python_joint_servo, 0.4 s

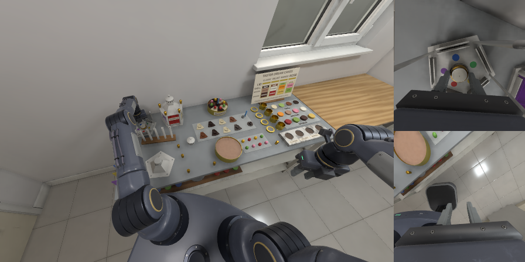R joints -27 -11 -29 118 -27 72 6, 301 -308 314, 0 0 -100, 0 -100 0, 35. L joints 35 70 -5 29 -11 69 11, 570 566 39, 1 -1 -100, 69 -72 1, 46. Torso joints 560. Base. Head 14 52. Camera 46 19 787, 60 15 -79, 24 -97 0
right.servo_j([-0.466, -0.185, -0.512, 2.067, -0.465, 1.256, 0.110])
right.gripper.move(0.035)
left.servo_j([0.604, 1.230, -0.095, 0.509, -0.192, 1.199, 0.191])
left.gripper.move(0.046)
torso.move(0.560)
base.move(0.000, 0.000, 0.000)
head.move(0.241, 0.906)

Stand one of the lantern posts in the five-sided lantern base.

left.servo_j([0.586, 1.162, -0.097, 0.546, -0.192, 1.233, 0.196])
